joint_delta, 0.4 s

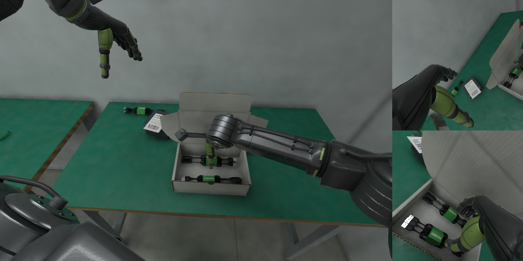R joints 84 -7 -98 79 56 -66 66, 456 184 132, -8 -5 -100, 87 48 -10, 69, tips 15 5 124, 21 89 125, 4 89 125, -13 89 122, -27 89 109. L joints 13 106 13 106 101 -75 20, 407 434 424, 0 0 -100, -100 0 0, 96, tips 15 12 123, 21 -106 124, 4 -106 125, -13 -107 122, -28 -104 102. Torso joints 461. Base. Head 29 44. Camera 95 43 633, 63 34 -70, 48 -88 0

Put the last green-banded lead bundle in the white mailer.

R501522499538496499501500t500500500i500500500m500500500r500500500l500501500 B502521484
